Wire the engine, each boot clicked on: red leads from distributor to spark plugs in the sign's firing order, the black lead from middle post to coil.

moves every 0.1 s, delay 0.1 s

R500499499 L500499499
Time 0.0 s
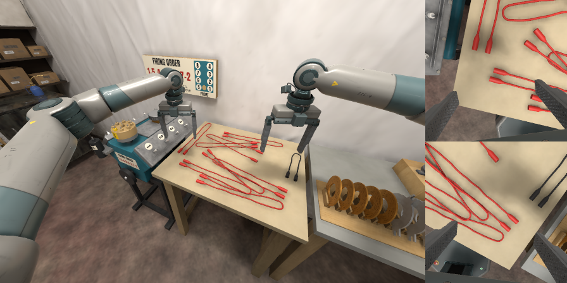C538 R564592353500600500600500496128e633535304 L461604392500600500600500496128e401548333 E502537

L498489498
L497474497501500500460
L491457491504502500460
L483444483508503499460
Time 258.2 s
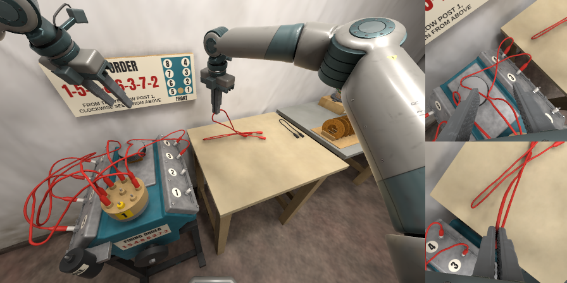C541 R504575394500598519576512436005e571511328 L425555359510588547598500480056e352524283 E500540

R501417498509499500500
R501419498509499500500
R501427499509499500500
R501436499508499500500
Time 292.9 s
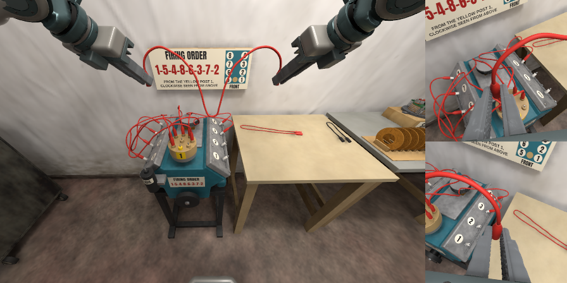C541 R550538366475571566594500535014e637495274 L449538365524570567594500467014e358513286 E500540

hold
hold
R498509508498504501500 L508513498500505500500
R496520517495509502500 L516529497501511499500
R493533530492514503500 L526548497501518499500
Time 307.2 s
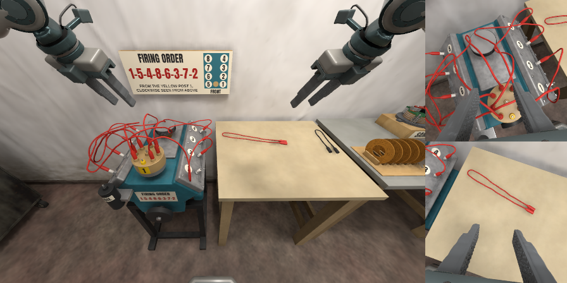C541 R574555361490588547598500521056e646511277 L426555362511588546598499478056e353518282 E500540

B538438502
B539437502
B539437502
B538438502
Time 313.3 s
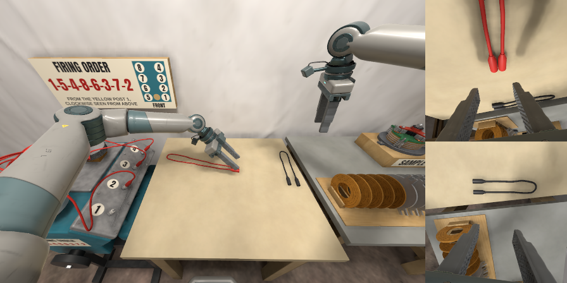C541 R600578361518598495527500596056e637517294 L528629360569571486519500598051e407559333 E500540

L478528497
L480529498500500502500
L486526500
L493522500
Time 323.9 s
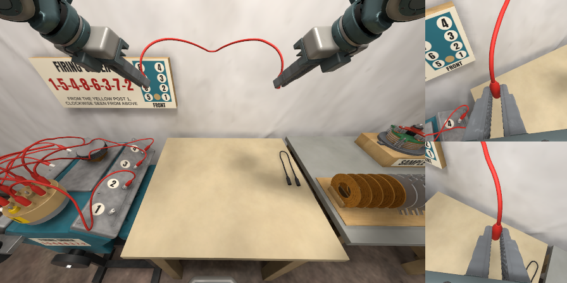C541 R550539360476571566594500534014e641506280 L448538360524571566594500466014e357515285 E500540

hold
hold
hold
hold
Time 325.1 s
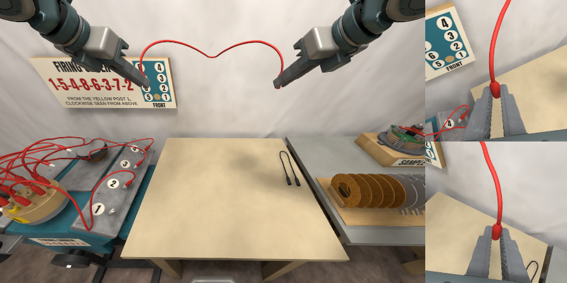C541 R550539360476571566594500534014e641506280 L448538360524571566594500466014e357515285 E500540

hold
hold
hold
B498503500
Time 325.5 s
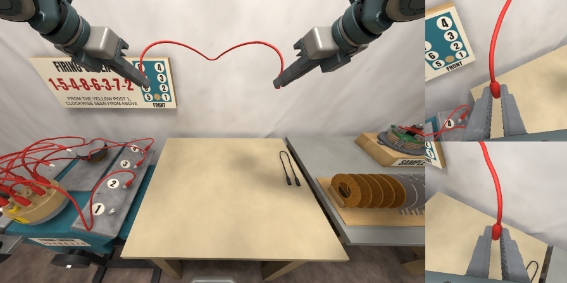C541 R550539360476571566594500534014e641506280 L448538360524571566594500466014e357515285 E500540

B495508500
B491515500
L497498497 B486523499
B481530499
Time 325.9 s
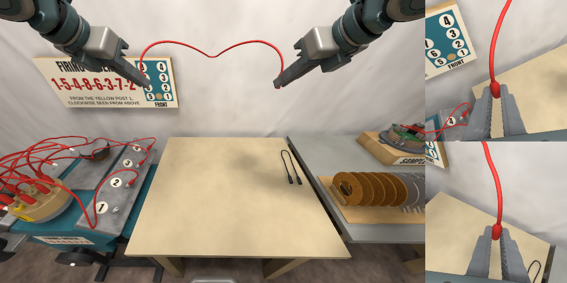C541 R549539360476571566594500534014e640506279 L448538360524571566594500466014e355515285 E500540

B477536499
R497498498 B474542500
L499499499 B472547500
B469551499
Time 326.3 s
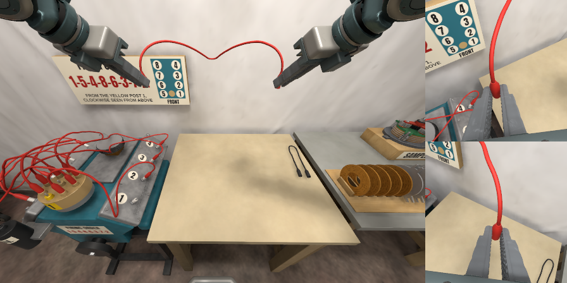C541 R549539360476571566594500534014e641506280 L448538360524571566594500466014e356515285 E500540

B466555499
B464558499
B463561499
B461562499
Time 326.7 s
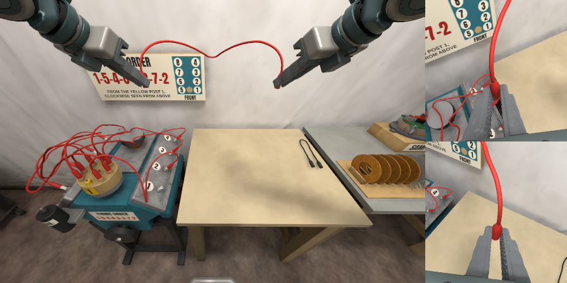C541 R549539360476571566594500534014e644506282 L448538360524571566594500466014e360515287 E500540

B461563499
B461563500
B462562499
B463560499
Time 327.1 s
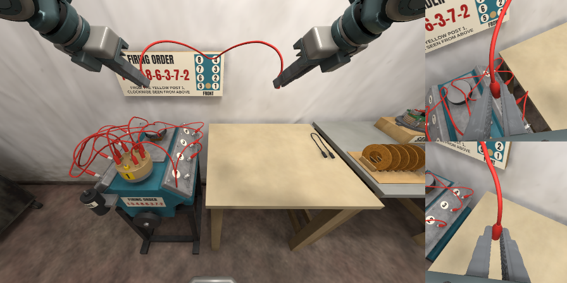C541 R549539361476571566594500534014e641506280 L448538361524571566594500466014e357515285 E500540

B465557499
B467554500
B469550499
B472545499
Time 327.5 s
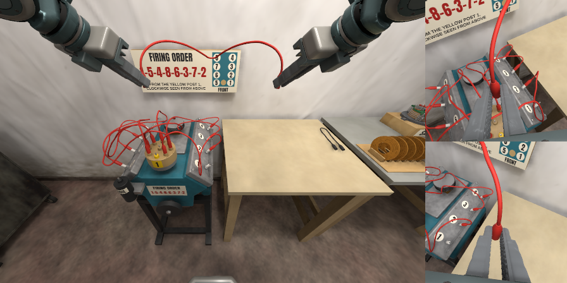C541 R549538361476571567594500534014e642506281 L448538361524571566594500466014e357515286 E500540

B475539499
B479533500
B483527500
B488521500
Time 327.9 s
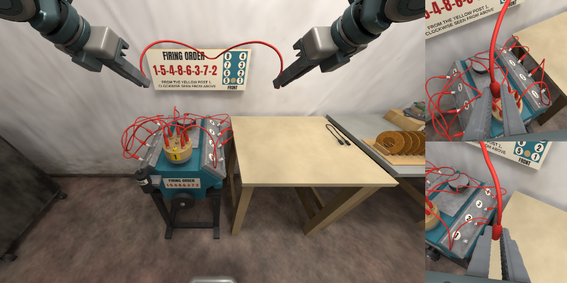C541 R550538361476571567594500534014e642506281 L449538361524571566594500466014e357515286 E500540

B492514500
hold
hold
hold
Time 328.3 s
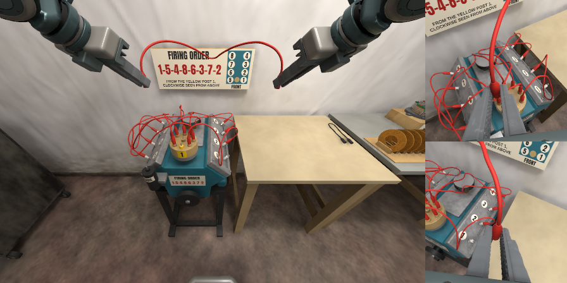C541 R550538361476571566594500534014e642506281 L449538361524571566594500466014e357515286 E500540

hold
hold
hold
hold
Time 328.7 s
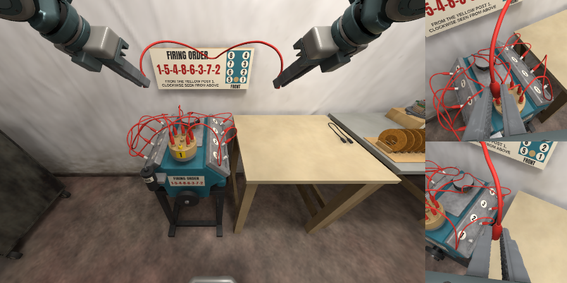C541 R549538360476571566594500534014e641506280 L448538361524571566594500466014e357515285 E500540

hold
hold
hold
hold
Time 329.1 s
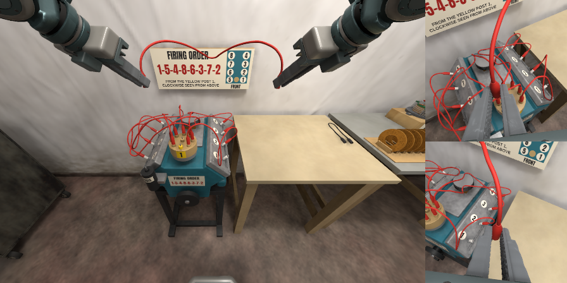C541 R549539361476571566594500534014e641506280 L448538361524571566594500466014e357515285 E500540

hold
R498509505498504501500 L505514498501502500500
R497519513495509502500 L511530498502505500500
R495533522492514503500 L517550499503508499500
R493541529491518504500 L521564500503510499500
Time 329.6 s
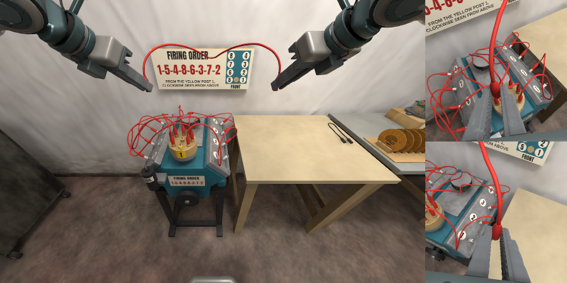C541 R549542363478573565596502529014e640506282 L450543361526570567593501463014e356516286 E500540

R491548533490521506500e471500538 L523573501503511499500e495536513
R491551535489524508500e468502540 L524577502503510499500e498537516
R491551535490524509500 L523578505503508499500
R492549533491523509500 L521576508502507499500
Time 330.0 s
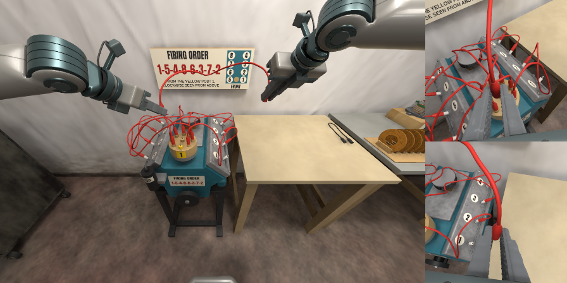C541 R546557373488579560599511506014e632505293 L457566362533568566589501454014e355527290 E500540

R493544530493521509500 L518570511
R493537526494518508500 L515562512
R494530520496515507500 L512550511e508528518
R495523515497512506500 L508539509
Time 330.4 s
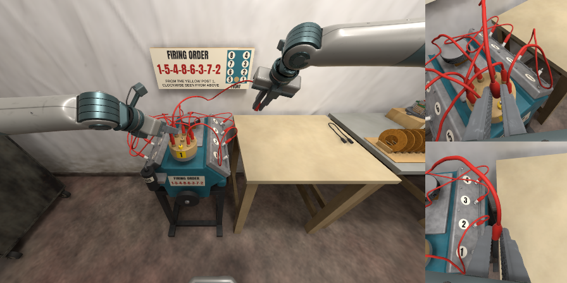C541 R544570383493583555597519483014e624509303 L463588365537567565586501450014e356539296 E500540

R498515510 L505524505
L503513502
R500502501
hold
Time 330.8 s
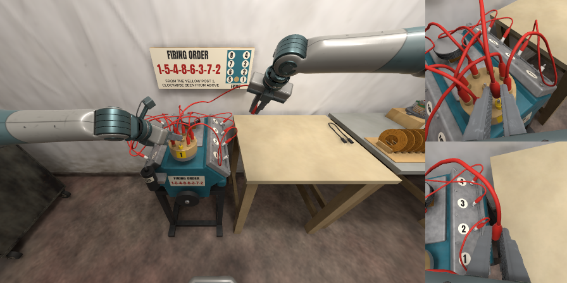C541 R543576386495584554594523475014e621512308 L464596367537567565586501450014e358545300 E500540

hold
hold
hold
hold
L500498500
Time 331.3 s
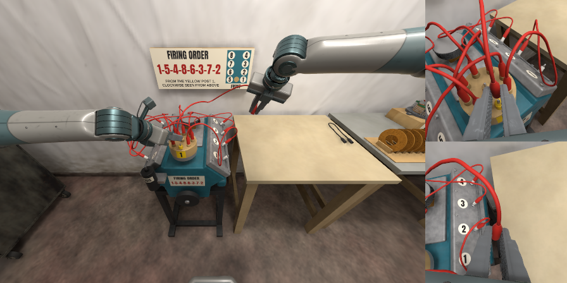C541 R543576386494584554594523475014e621512308 L464596367537567565586501450014e358545300 E500540

R501498500
hold
hold
hold
hold
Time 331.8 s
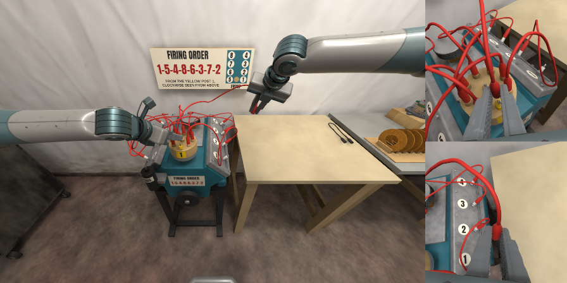C541 R543575387494584554594523475014e621512308 L464596368537567565586501450014e358545300 E500540

L501504498501501500500
L501509498
L501514498
L501516498
L501516498
